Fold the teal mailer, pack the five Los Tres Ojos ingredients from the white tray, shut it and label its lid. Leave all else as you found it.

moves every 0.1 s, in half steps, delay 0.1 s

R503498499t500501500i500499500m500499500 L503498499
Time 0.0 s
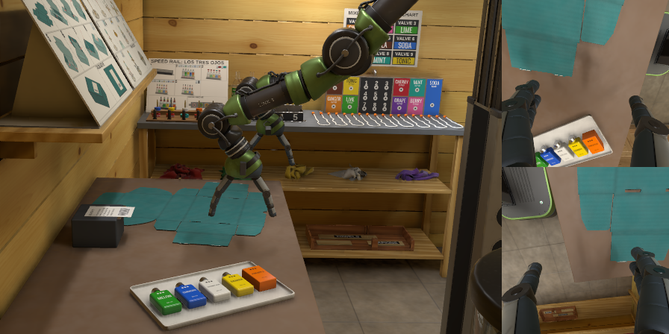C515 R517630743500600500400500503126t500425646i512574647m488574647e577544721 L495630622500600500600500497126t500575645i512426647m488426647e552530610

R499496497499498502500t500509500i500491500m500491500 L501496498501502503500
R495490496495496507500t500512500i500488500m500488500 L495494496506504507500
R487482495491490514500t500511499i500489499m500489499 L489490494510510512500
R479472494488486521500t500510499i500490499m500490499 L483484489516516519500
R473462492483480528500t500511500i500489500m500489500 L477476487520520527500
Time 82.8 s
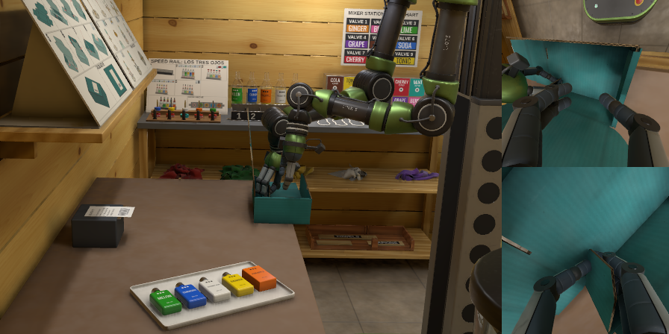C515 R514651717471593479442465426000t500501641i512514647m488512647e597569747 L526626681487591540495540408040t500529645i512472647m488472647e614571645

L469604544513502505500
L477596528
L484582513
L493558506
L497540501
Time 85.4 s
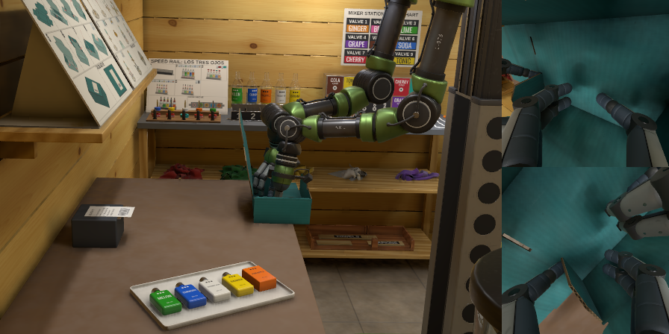C515 R514648716472594480442467426053t500464642i512536647m488533646e596569746 L519647691484587547492547412035t500525645i512472647m488472647e606570649

Lt500529502
Rm500509500 Lt500530502
Rt500474501m500509500
Rt500475501m500509500 Lt500530502
Rt500475501m500509500 Lt500531502
R502520507t500476501 Lt500531501
R504510508m500509501 Lt500532501
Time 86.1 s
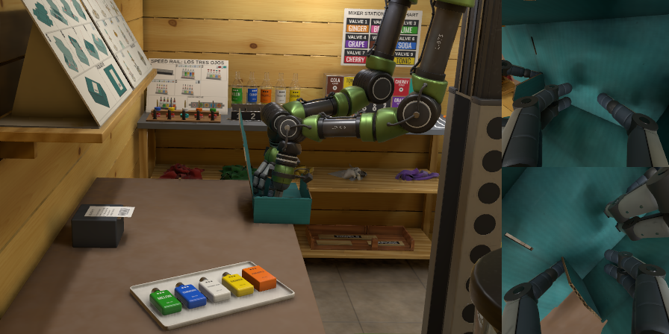C515 R514647716473594481442468425054t500464645i512536647m488535646e596569746 L519647691484587547492547412037t500526645i512472647m488472647e606570649

R505492510 Lt500532501
R507468511 Lt500532501
R510444514t500504499i500496499m500496499 Lt500532501
R511418517497500501500t500531497i500487498m500483498 Lt500532501
R518414522493494502500t500545491i500479495m500474495
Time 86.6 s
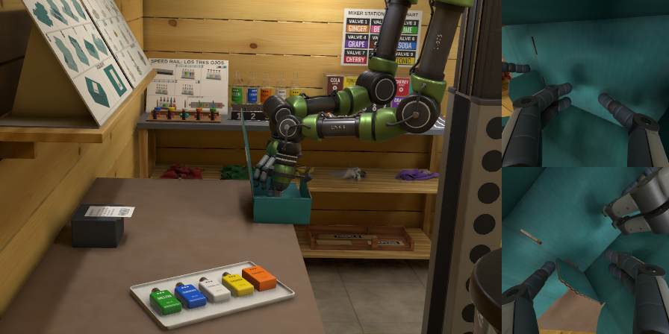C515 R516641718473594480441467426068t500452646i512534646m488540647e599569748 L519647692485587547492546412038t500528645i512472647m488472647e606570649

R523426524489486502500t500539486i500477493m500473493
R530444524482478504500t500489502i500511502m500508502 Lt500532501
R534460523477472504500t500476507m500517504
R536470524474468505500
R538474523474466507500i500508501
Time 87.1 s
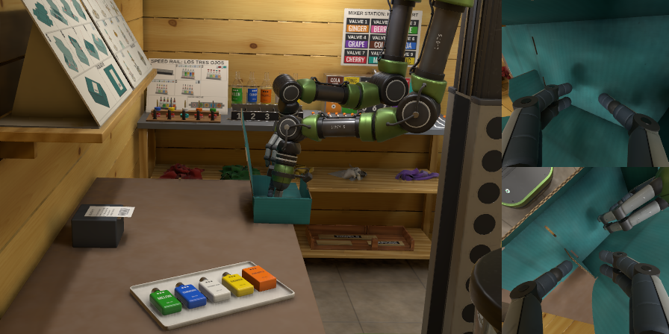C515 R522627723474590466452457423045t500468645i512531646m488531647e609571753 L519647692485587547492547412038t500528645i512472647m488472647e606570649

R542478524472468507500
R548482526472468507500
R562490529469472508500
R581500535468478512500
R589512535468484512500
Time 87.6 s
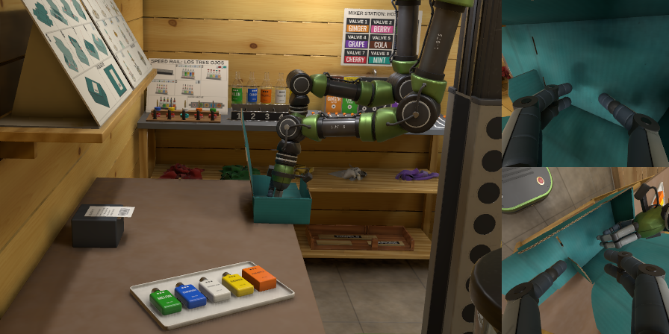C515 R534622728480579442473439426055t500463646i512535647m488535647e623570755 L519647692485587547492547412038t500528645i512472647m488472647e606570649

R586526532471490510500
R566544523476494508500
R543562510483496504500
R523568502490498503500
R510558497
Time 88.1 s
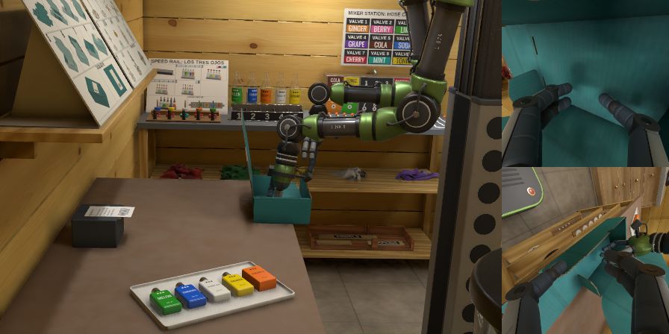C515 R549629734480566427482425437055t500463646i512535647m488535647e640567751 L519647692484587547492547412039t500528645i512472647m488472647e606570649

R503540497
R499522497500500500500
hold
hold
hold
